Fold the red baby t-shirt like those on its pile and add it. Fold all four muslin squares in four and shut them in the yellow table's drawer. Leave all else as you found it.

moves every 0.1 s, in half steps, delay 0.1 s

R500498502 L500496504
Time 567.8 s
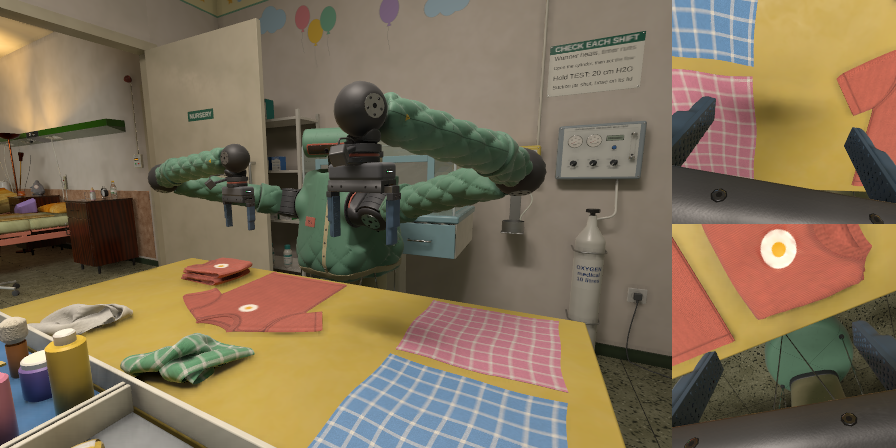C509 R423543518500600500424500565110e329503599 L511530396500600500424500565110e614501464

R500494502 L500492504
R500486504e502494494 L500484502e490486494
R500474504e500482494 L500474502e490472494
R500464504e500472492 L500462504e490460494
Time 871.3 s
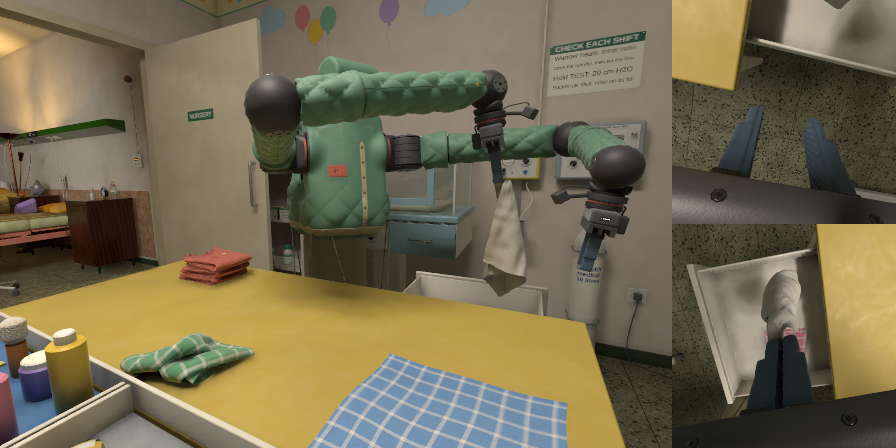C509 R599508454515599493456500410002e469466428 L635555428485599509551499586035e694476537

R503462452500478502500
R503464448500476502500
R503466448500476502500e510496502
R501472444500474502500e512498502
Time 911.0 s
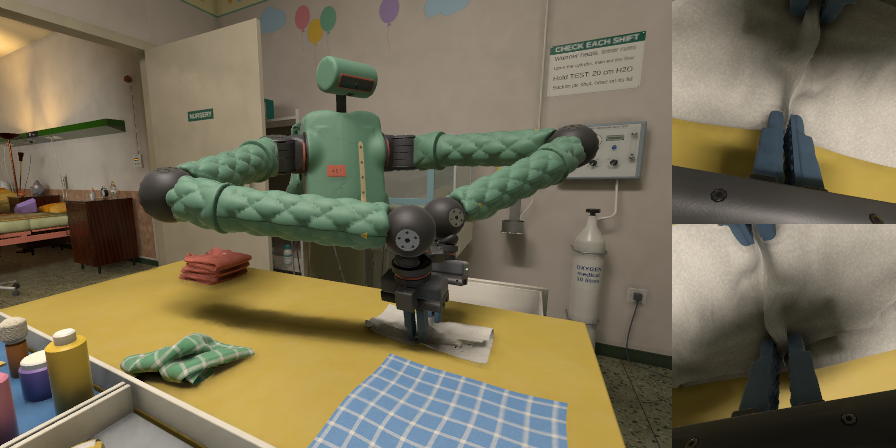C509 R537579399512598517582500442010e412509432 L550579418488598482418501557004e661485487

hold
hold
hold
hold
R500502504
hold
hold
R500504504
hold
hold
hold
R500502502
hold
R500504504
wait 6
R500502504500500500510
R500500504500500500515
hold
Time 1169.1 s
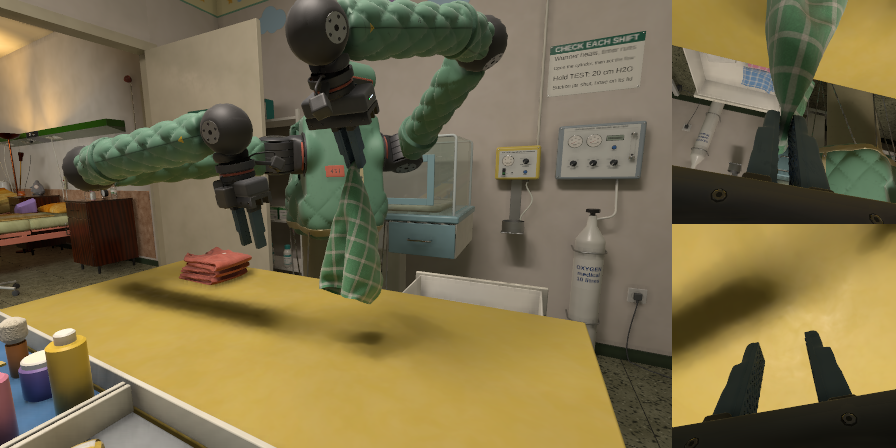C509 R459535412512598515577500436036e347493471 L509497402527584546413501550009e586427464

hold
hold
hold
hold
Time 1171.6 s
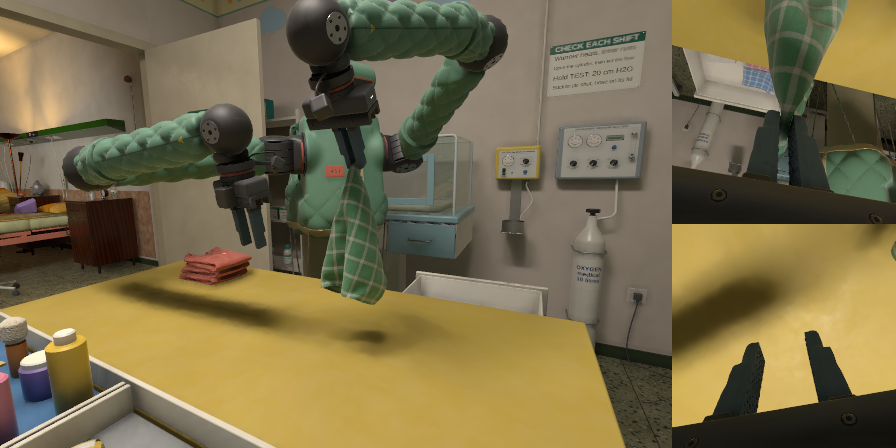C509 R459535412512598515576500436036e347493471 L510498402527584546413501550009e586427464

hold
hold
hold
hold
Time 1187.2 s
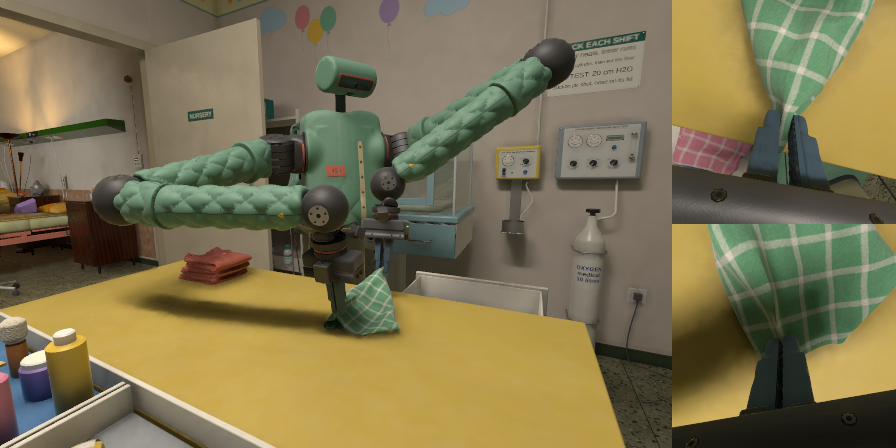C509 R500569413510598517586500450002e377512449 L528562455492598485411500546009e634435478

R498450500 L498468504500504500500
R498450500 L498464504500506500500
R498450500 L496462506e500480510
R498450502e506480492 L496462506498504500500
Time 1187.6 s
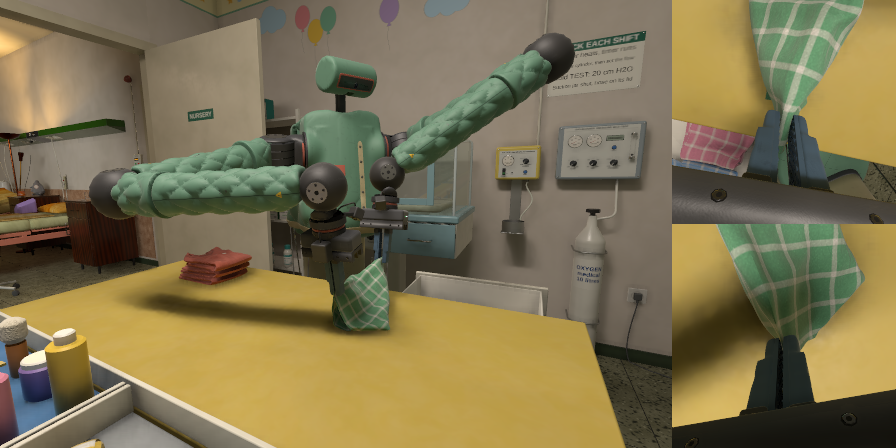C509 R500559413510598517586500450002e376508448 L528556455491598485413500549009e635431480

R496450500e506476492 L496460506
R498450502 L496458506500502500500
R498452502 L494460508
R498458502 L492466510
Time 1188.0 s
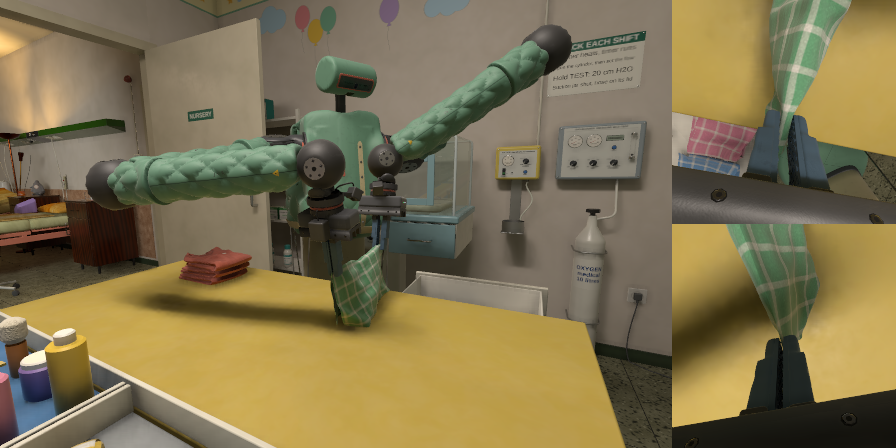C509 R499549413510598517586500450002e376503448 L526548456491598485414500550009e635426484

R498462502 L492470510
R498470502 L494476508
R498480502 L496484506
L498490504
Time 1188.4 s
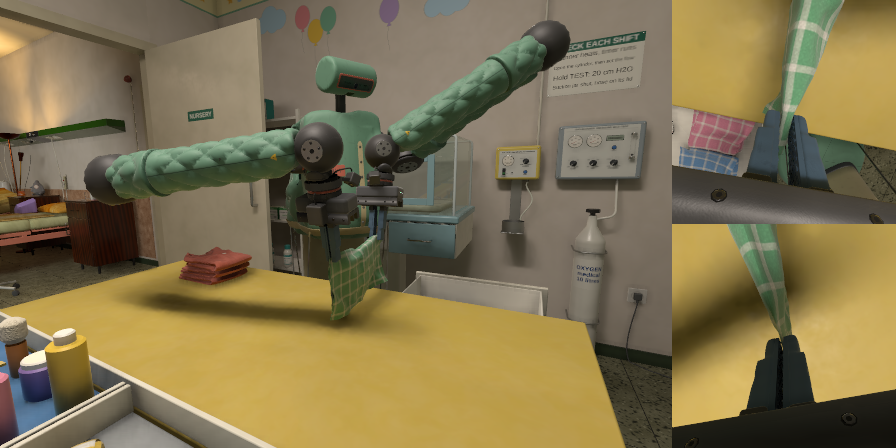C509 R498543413510598517586500450002e375500448 L525542458491598485414500550009e635422485

hold
hold
hold
R502496504
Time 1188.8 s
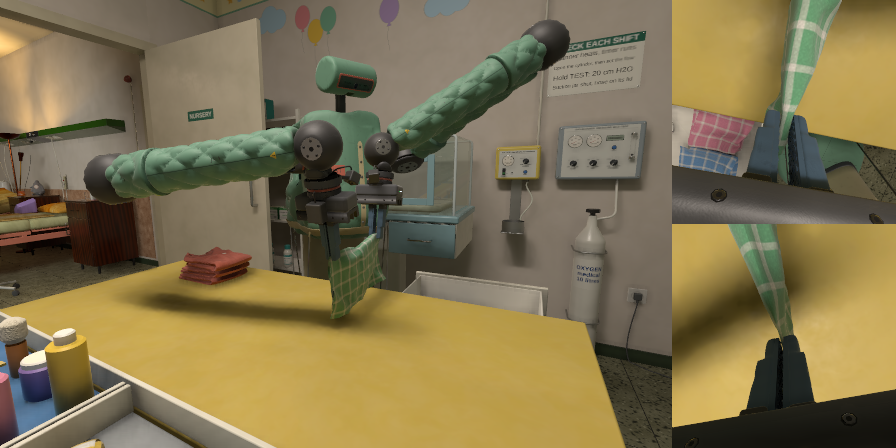C509 R498542413510598517586500450002e375500448 L525542458491598485414500550009e635422486

hold
hold
hold
hold
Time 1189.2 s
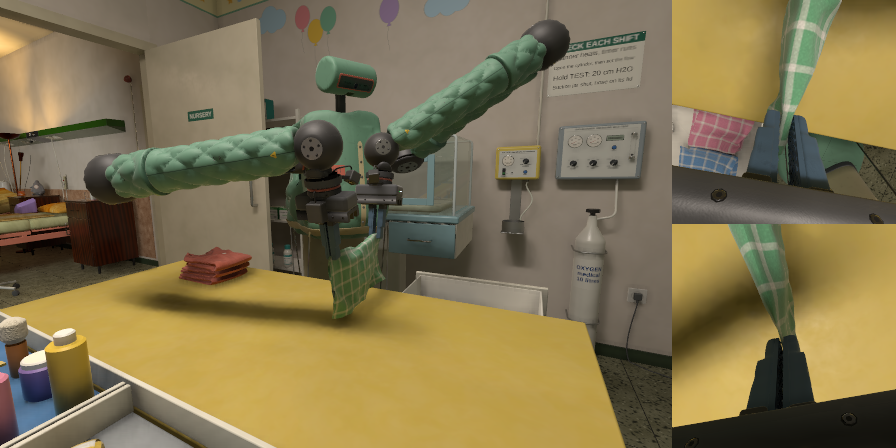C509 R498542413510598517586500450002e375500448 L524542458491598485414500550009e635422486

hold
hold
hold
hold
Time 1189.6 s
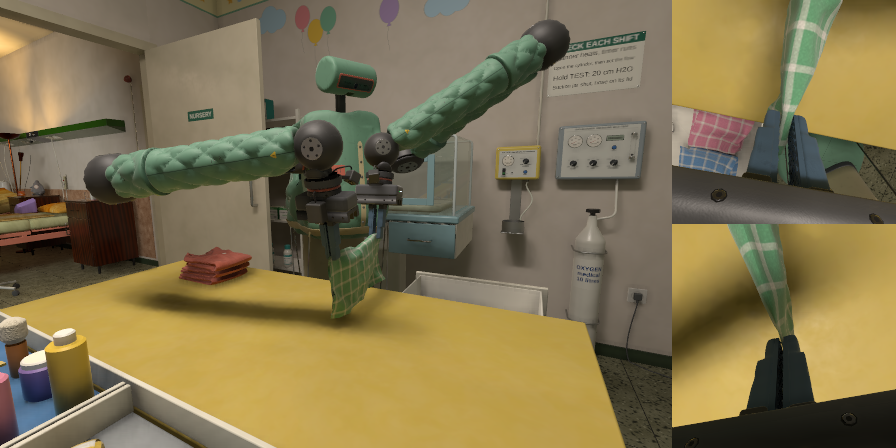C509 R498542413510598517586500450002e375500448 L524542458491598485414500550009e635422486

hold
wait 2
Re506480494
Re502456494
Re502446494
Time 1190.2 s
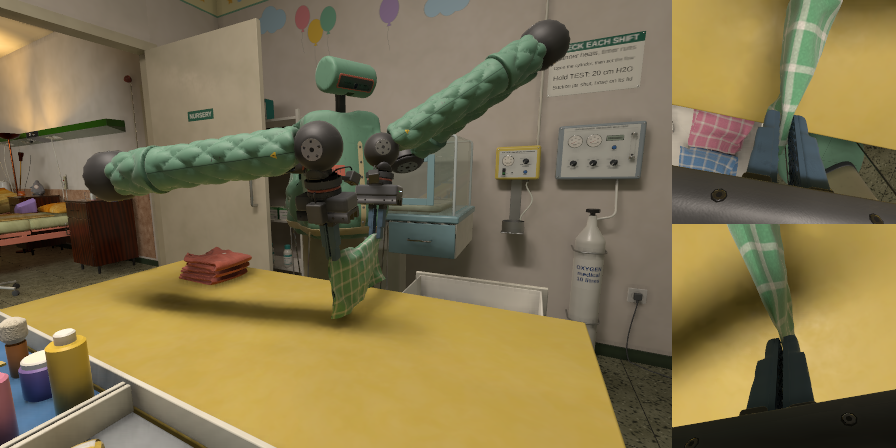C509 R498542413510598517586500450002e375498448 L524542458491598485414500550009e635422486

R502496502e502446494
Re506450494 Le498508498
Re508452494 Le498506498
Re510450494 Le498504494
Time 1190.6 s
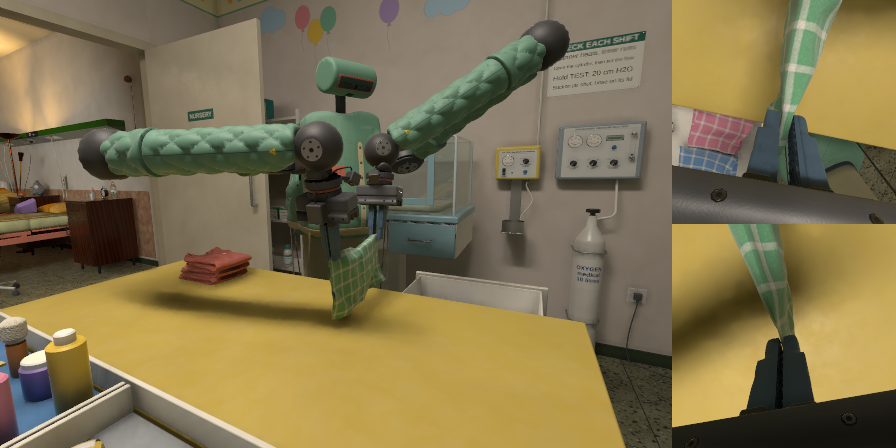C509 R498542413510598517586500450002e374486447 L525542458491598485414500550009e635422486

Re512454494
Re510450496
Re512450496
Re516448496
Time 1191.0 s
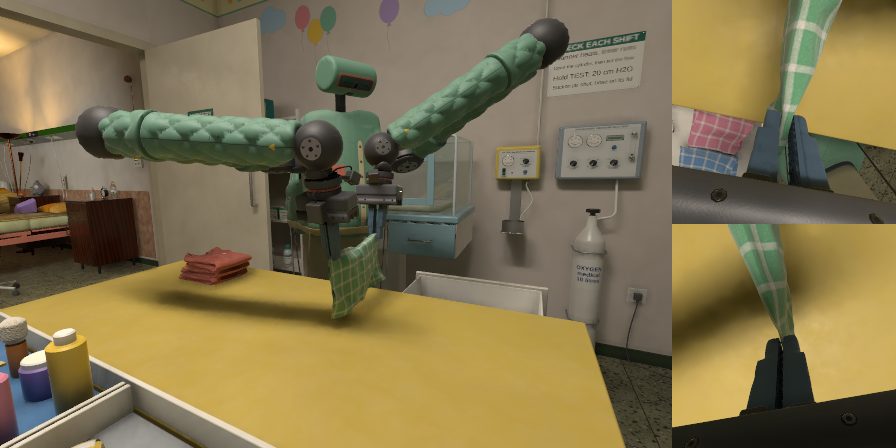C509 R498542413510598517586500450002e375475447 L524542458491598485414500550009e635421486

Re516452496
Re518454496
hold
Re514488494
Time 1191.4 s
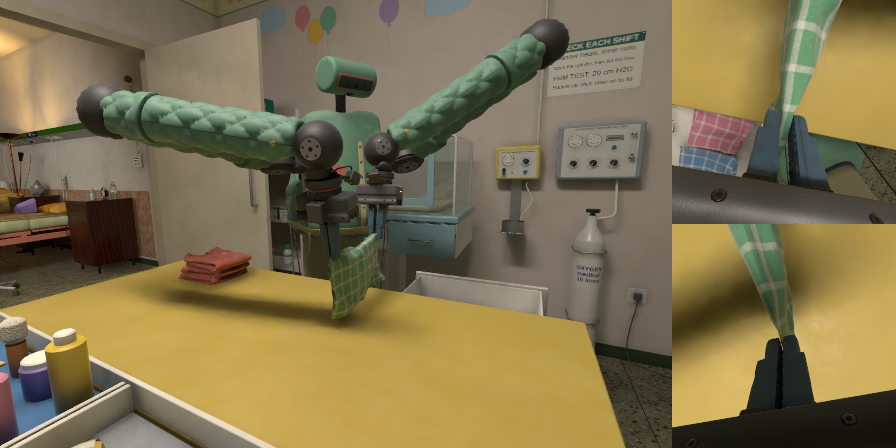C509 R498542413510598517586500450002e377463447 L525542458491598485414500550009e635421486

hold
hold
hold
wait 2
R504502500502500504500 L506504500502500504500
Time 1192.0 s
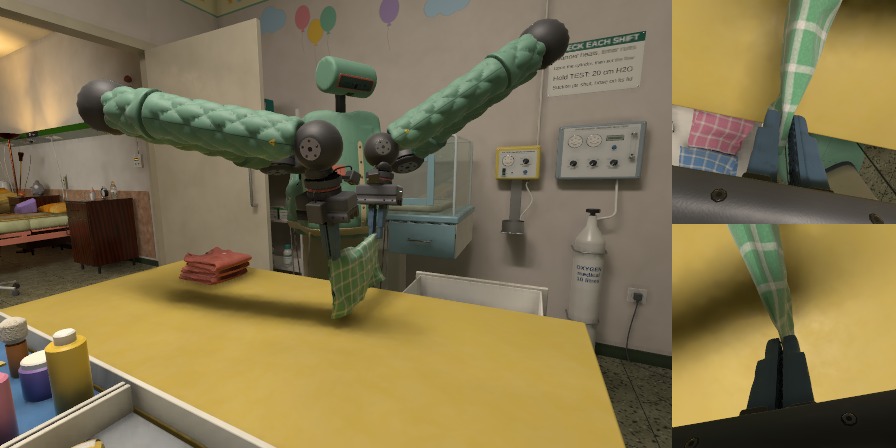C509 R498542413510598517586500450002e377461448 L524542458491598485414500550009e635421486

R508510496504498508500 L510512498504502508500
R516518492506496514500 L516520494508504514500
R520522490508496518500 L520524492510504518500
R522522490510496520500 L522524490510504520500
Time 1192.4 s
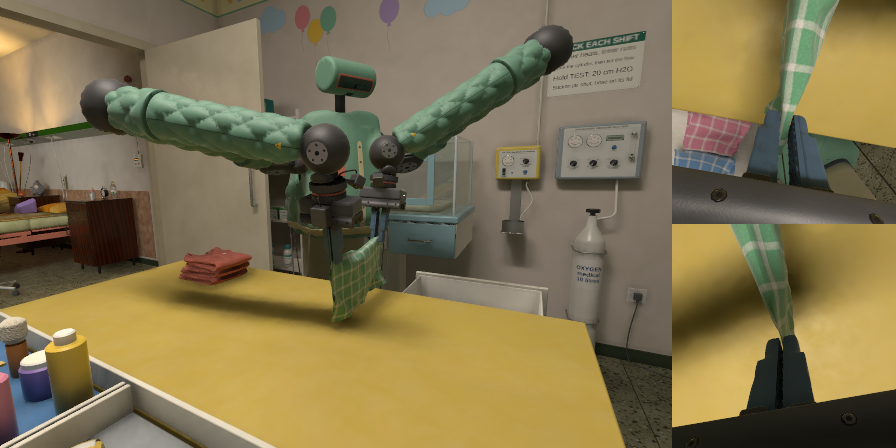C509 R499545411505598520587506451002e382461444 L526544457486598488414494551009e640426487

R522520488510496522500 L524522490510504520500
R524516488510496522500 L524518490510504520500
R526514488510496522500e590502463 L526516490512504520500
R526512488510496520500 L528514488512504520500
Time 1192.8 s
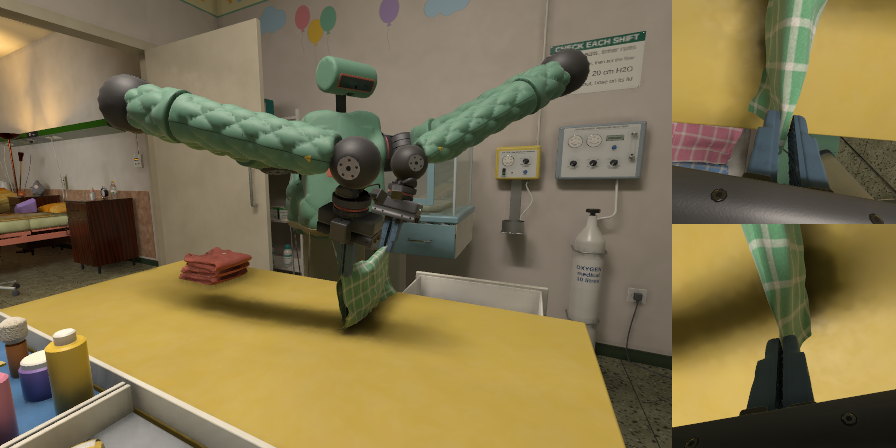C509 R504550408489596527586523455002e396462438 L531549454472596497418478553009e653439490

R528510486512496520500 L530512486510504520500
R528512486510496518500 L528510486510504520500
R530512486508496516500 L528510486510504518500e540564522
R528512486508496516500 L528512486508502514500
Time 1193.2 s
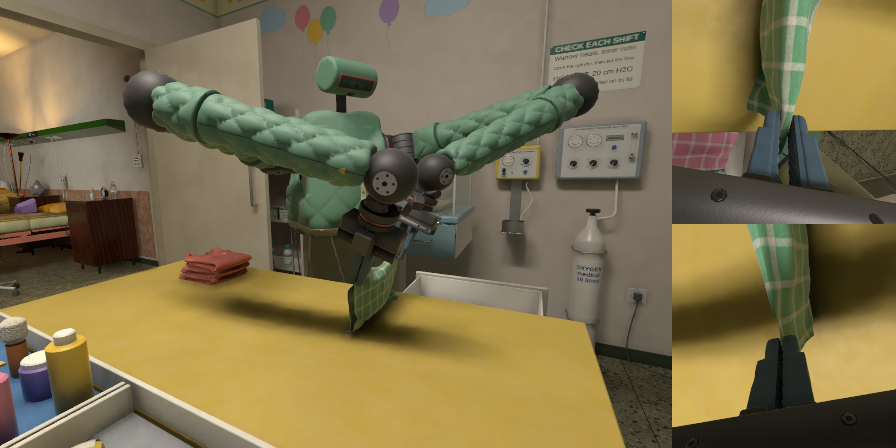C509 R510553405475590535583538460002e412462432 L537553451458591506424462553009e665453496

R528510486508496514500 L528512486506502512500
R528512486506498512500 L526514486506502512500
R526514486504498510500 L526514486506502510500
R526518486504498510500e570526487 L526516484506502510500
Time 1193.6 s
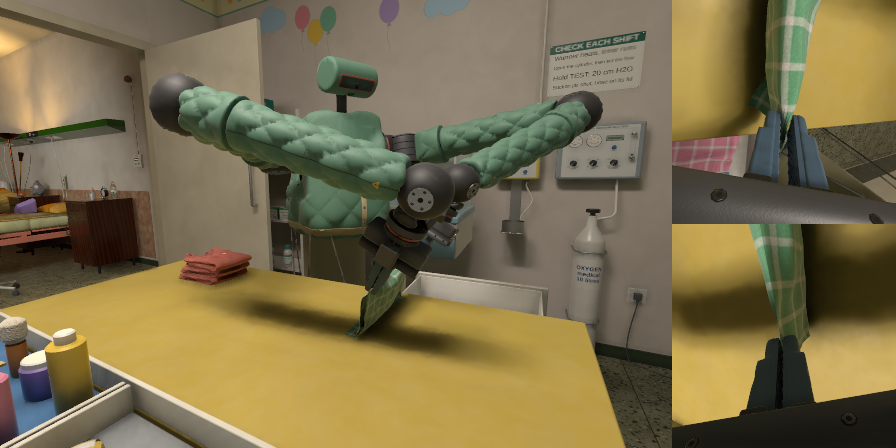C509 R516556402465585539580549464002e425465428 L543556447450586512429451551008e672463502

R524518484504498508500e568524489 L526518486504502508500
R524520486504498508500 L524520486504502508500
R524520486504498506500 L524520486504502506500
R524522488504498504500 L524522486502500504500
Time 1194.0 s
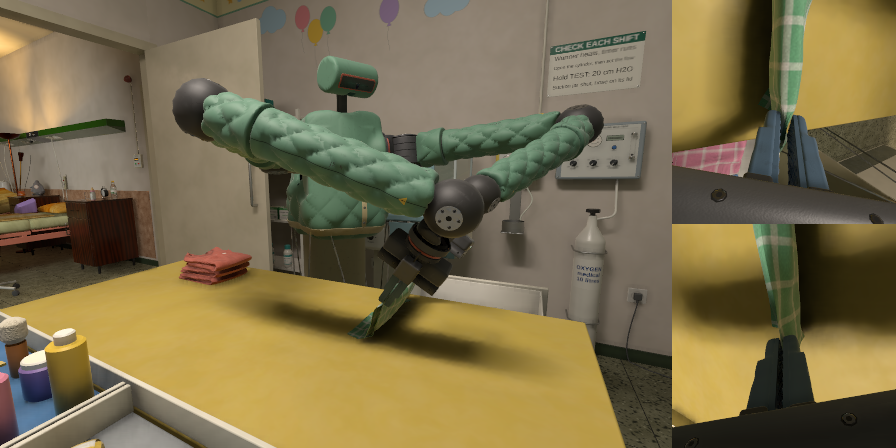C509 R522560398460581542577555467002e437468426 L549560444444582516433445550008e676471505

R524522488502498504500 L522524488502500504500
R522524488 L522524488e498530496
R522526488500500504500e560534497 L522524488502502502500e498526494
R522526488 L524524486500500502500e498530496
